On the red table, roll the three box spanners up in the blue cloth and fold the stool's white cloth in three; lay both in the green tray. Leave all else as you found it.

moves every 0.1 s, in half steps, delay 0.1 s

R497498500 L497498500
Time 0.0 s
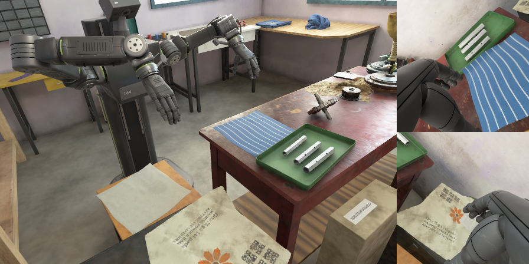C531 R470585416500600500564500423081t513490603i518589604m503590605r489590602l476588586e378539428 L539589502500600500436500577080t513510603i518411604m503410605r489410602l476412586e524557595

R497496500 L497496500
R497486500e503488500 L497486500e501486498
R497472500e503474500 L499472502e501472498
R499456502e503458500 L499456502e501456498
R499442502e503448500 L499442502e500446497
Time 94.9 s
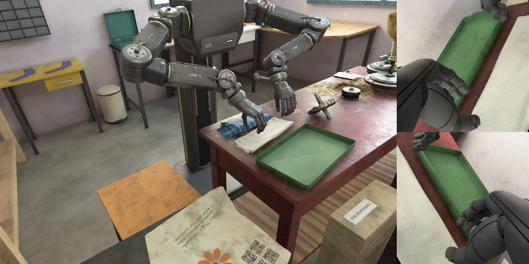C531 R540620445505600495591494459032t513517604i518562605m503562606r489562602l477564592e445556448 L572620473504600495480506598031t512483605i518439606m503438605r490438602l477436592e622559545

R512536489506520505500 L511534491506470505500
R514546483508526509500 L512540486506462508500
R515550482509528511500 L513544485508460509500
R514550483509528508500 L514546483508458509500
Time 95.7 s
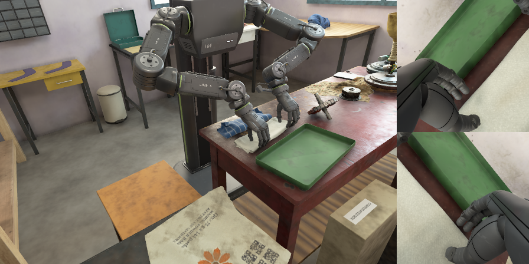C531 R543632441498600503580503440032t513517604i518562605m503562606r489562602l477564592e454563448 L575632469498600502448497585031t512483605i518439606m503438605r490438602l477436592e616567540

R500514500500502500500 L500516500
hold
hold
hold
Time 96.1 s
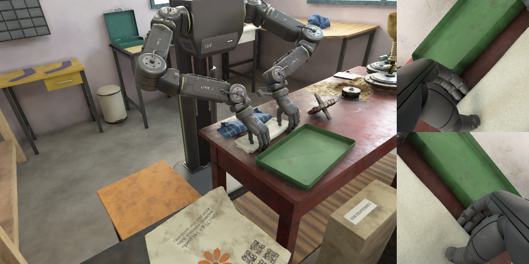C531 R543635441498600503579503439032t513517604i518562605m503561605r489562602l477564592e455563448 L576635469497600503446496584031t512483605i518439606m503438605r490438602l477436592e615568540

hold
L499500502
R500500503 L499502502
R499502504 L499504502
L500504503
hold
R499502502
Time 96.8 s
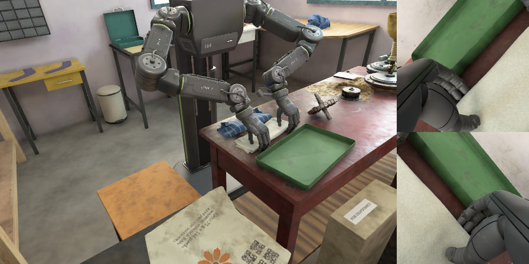C531 R543635441498600503579503439032t513517604i518562605m503562605r489562602l477564592e455564448 L575635469497600502446497584031t512483605i518439605m503438605r490438602l477436592e615568540

hold
Rm500500499
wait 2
Rt500505500i500496500m500496500r500495500l500495500 Lt500494500i500506500m500505500r500504500l500504500
R497502503m500497501 L499504504
R496502505i500495500m500496501l500495500 L498502506t500494500m500505500r500505500
R493502505t500504500i500495500m500496500r500495500l500495500 L496502507t500495500i500507500m500505500r500504500l500504500
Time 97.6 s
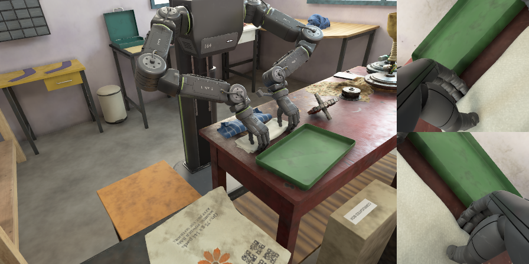C531 R543635441498600503579503439026t512520604i518559605m503558605r489557602l477559592e455564448 L575635469497600502446497584023t512478605i518442606m503443605r490442602l477440592e615568540

R493502505t500504500i500495500m500495500l500495500 L496502507t500496500i500507500m500505500r500504500l500505500
R493502505i500495500m500495500r500495500l500495500 L496502507t500496500i500507500m500505500r500504500l500505500
Rt500504500i500495500m500495500r500495500l500495500 L496502507t500495500i500508499m500505500r500504500l500506500
R495502503i500495500m500495500r500495500l500495500 L496502507t500495500i500508499m500505500r500504500l500506500
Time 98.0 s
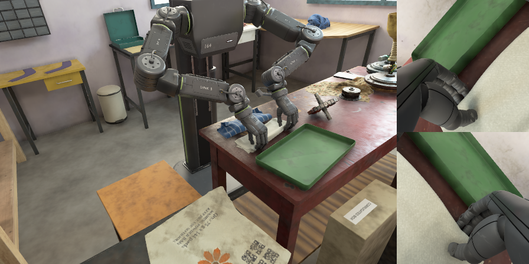C531 R542635442498600503579503439016t512524604i518553605m503553605r489552602l476553592e454564449 L575635470497600503446496584012t512474605i518450606m503449605r490447602l476445592e615569540

R495502503t500504500i500495500m500495500r500495500l500495500 L498502506t500495500i500507500m500505500r500504500l500507500
R495502503t500504500i500495500m500495500r500495500l501495500 L498502506t500495500i500506500m500505500r500504500l501507499
R495502503t500504500i500494500m500495500r500495500l501495500 Lt500494500i500506499m500505500r500504500l501507499
Rt500504500i500494500m500495500r500495500l500495500 L499504504t500493500i499507498m500506500r500504500l500506500
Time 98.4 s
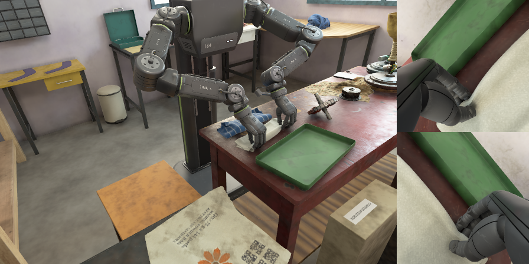C531 R542635442498600503579504439007t512528604i518548606m503547605r489546602l477547592e453564449 L574635470497600503446496584003t512470605i518456606m503454606r490451602l477454592e616569540

R497502503t500505500i500494499m500495500r500495500l500495500 L499504504t500492499m500506499r500504500l500505500
Rt500505500i500493499m500494500r500495500l500495500 L499502504t500497499i499504499m500507499r500505500l500504500
Rt500506500i500493498m500494499r500495500l500496500 Lt501490497i499506498m501504498r500508500
Rt500502499m500494499 Lt501484495i499509496m501504497
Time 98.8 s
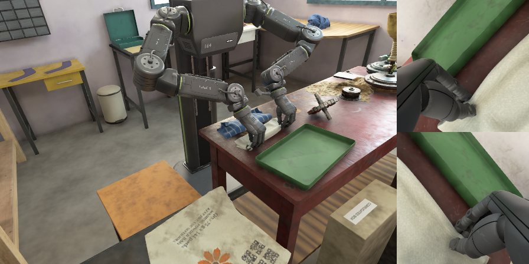C531 R542635442498600503579503439003t512528606i519544606m503543607r489540602l476541592e453564449 L574635471497600503446496584001t513470606i518456606m503457607r490457602l477459592e616569540

Rt500508498i499496499m500496498 Lt502479493i499512496m501505497
Rt501514496i498493498m501495498
Rt501519494i498491497m501495497
Ri499490496m501494497
Rt501518494
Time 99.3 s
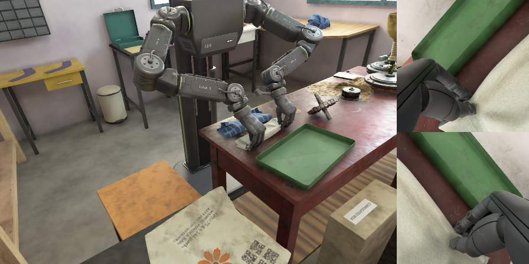C531 R542635443498600503579503439000t513530605i518543606m503542607r489538602l476540592e453564449 L574635471497600503446496584000t513468606i519456606m503457606r490461602l477460592e616569540

hold
hold
R498490499502498501500m500493496 L503488500500502500500
R503476497502496504500i498491496 L504474498502504501500
R504464495502494504500t501519494 L507464495503504503500
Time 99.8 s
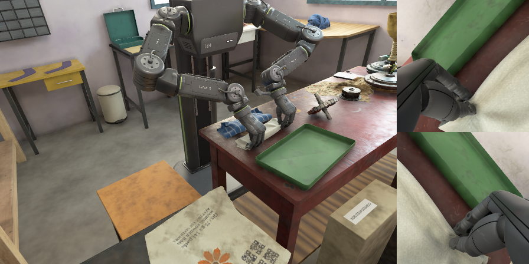C531 R542634442497600503580504440000t513529606i518542605m503540606r489538602l476540592e453563448 L574633470497600503447496585000t514468606i519456606m503457606r490462602l477460592e616568540

R504460495502494504500t501519493 L505462497503504503500
R503470497503494503500 L503472500503504503500
hold
hold
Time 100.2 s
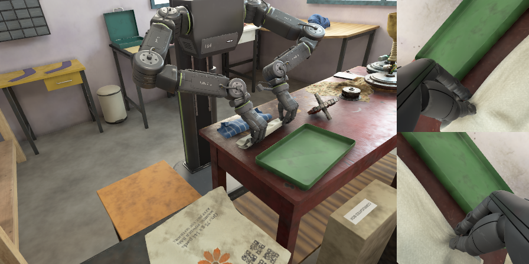C531 R542629442495600505582507442000t513530606i517542605m502540605r489538602l476540592e453560447 L575629470496600505449494586000t514468606i519456606m503458606r490462602l477460592e617565541

R499498502500500500500
L502498501
hold
R501498498 L503498500
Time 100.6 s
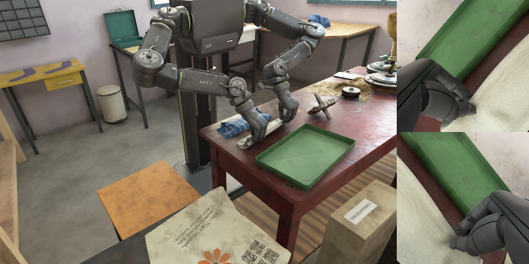C531 R542629442495600505582507443000t513530606i517542605m502540605r489538602l476540592e453560447 L575629470496600505449493586000t514468606i519456606m503458606r490462602l477460592e617565541

R510488485502502501500 L513490485500502500500
R524478468502504501500 L525480466502504501500
R538468448503508503500 L541468448503508503500
R548464436505510504500 L552464434505508504500e501464477
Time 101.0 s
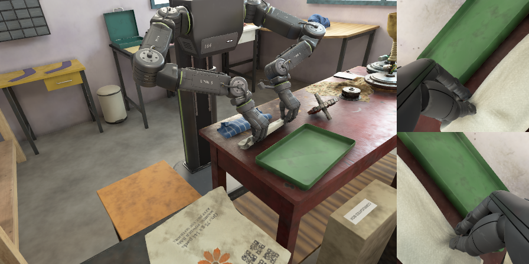C531 R545626438495600506580508441000t513530606i517542605m502540605r489538602l476540592e456558446 L578626466495600506451492587000t514468606i519456606m503458606r490462602l477460592e618563540

R556468427506508505500 L560468425506508505500e496464471
R558476421506506508500 L562476419506506508500e490470465
R561492418508504509500 L565490416508506509500e481478458
R562504419509504508500 L565500416508504509500
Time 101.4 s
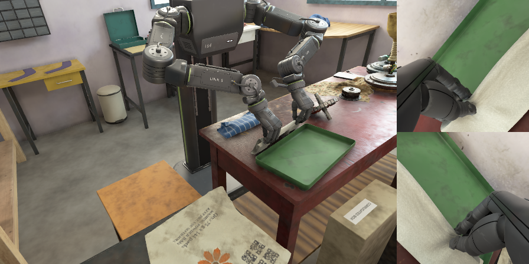C531 R553623427492599510578513439000t513530606i517542605m502540605r489538602l476540592e467556445 L586623455492599510454488588000t514468606i519455606m503458606r490462602l477460592e617559535

R557516425509502508500 L561512423509502508500
R551524436508500506500 L554522433508500506500
R537532453505500504500 L542532449
R525540466m502495498 L529540465503500503500
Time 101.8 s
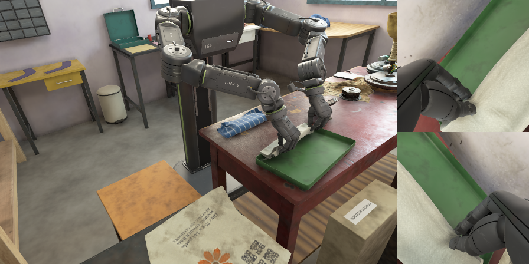C531 R562626415487598516577520439000t513530606i517542605m502540605r489538602l476540592e481558447 L596626443488598516456480587000t514468606i519455606m503458606r490462602l477460592e611559528

R515544479t501512495i500496498m501500499r500505501l499504501 L520542475t500488495i498506497m500500498r499495501l499496501
R512542486t500501498i501509501m500510500r499511501l499512501 L513542485t499501498i499495499m500491499r499491501l500491501
R506532492t500492499i500515501m500515500r500516501l499518501 L509532492t499510499i499489500m500490499r499484500l499483501
R503518497t500490499i500516500m500513499r500515499l501517500 Lt499513499i499486500m501487500r500488500l500483500
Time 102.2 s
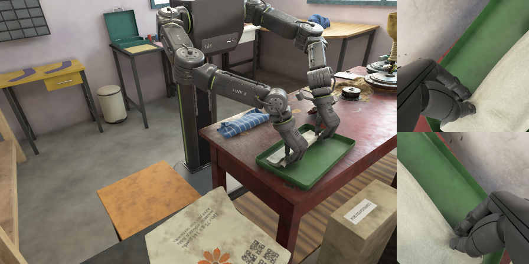C531 R564632412487598516576520439002t513530604i518545606m503545605r489545603l475547593e488562450 L598632439487598517456479587002t513468604i518453606m503453605r489456603l476454593e607562524

Rt500491500i500512498m500510500r501510499l501509499 Li499490499r501493499l501489499
Ri500507498m500505500r501506499l502504499 Lt500505500i499496499r501494500
Rl501501499 Lm500498500
Ri500502500r500501500
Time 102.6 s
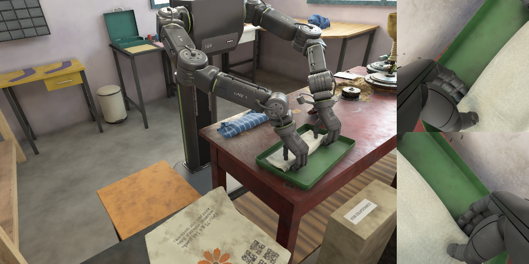C531 R565633412487598516577520439024t513521604i518558605m503557605r490558602l477560592e488562450 L599633439487598516456480587025t513480604i517442605m504442605r490444602l477441592e606563524

R499496502t500497500i500504500m500504500r500503500l500503500 L499496502t500502500i500498500m499498500r500496500l500497500
R499482502t500492500i500511500m500512500r500508500l500508500e504486495 L499482502t500508500i500492500m500492500r500491500l500492500
R499464502t500487500i500518499m501516500r500512500l500513500 L499464502t500513500i500487500m500487500r500486500l500487500
R492446509498498499500t500483500i500517500m500518500r500514501l500516498 L494448508497502500500t500517500i500483500m500483500r500484500l500484499
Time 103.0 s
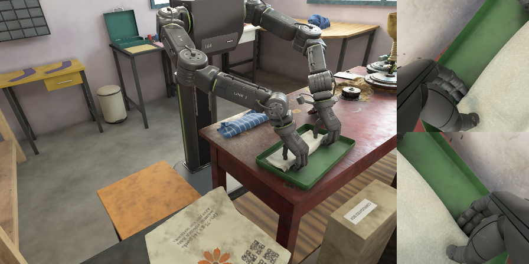C531 R565632412487598516576520439036t513516604i518565605m503564605r490563602l477565592e488561450 L599632439487598516456480587033t513484604i517438605m503438605r490437602l477435592e607562524

R484438523497494497500t500482500i500513501m500517500r500516500l500516496 L486440517494504498500t500518500i500483500m500482500r500484500l500485497
R466438544492488491500t500481499i500511501m500517500r500516500l500514494 L468440538490512494500t500518499i500485500m500482500r500485499l500486495e543470536
R445440569487482487500t500486499i500508500m500512500r500516499l500510495 L450444563486516491500t500514499i500490500m500486500r500486499l500490495
R430448590489480485500i500506499 L432448584485522490500i500494500
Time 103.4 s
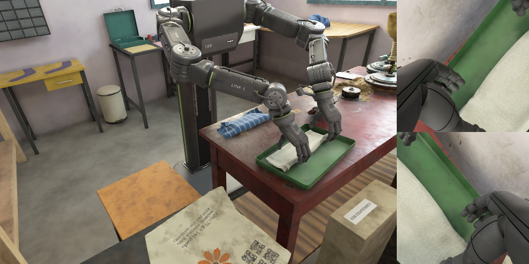C531 R562624415489599512579516441078t513494604i518584605m503585605r490582603l477584588e477555446 L596624442490599513458484589076t513505604i517416605m503416606r490417602l477417588e613558529

R420456608490480487500i500504499l500501500 L422456599485524493500i500496499r500495500
R418470617496484489500r500501500l500500501 L416470607488524495500
R419484622l499500500e398494506 L415484611492522501500e534500559
R420494624504492495500e413498511 L415494611496520505500e526502550
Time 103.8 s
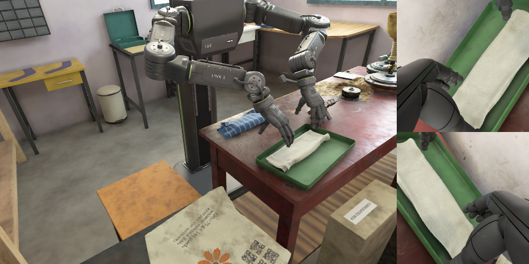C531 R549617433495600506586507449081t513489603i518589604m503589605r489590602l477586587e458554445 L583617458495600505470494595080t513510603i517411604m503410605r490410602l477414587e620557540

R420500624507496498500l500502499 L414500613501520506500
R422502625507496498500 L414504613502520507500
R423504623507496498500 L414504613502520507500
R426504620507496498500 L417504608502518507500
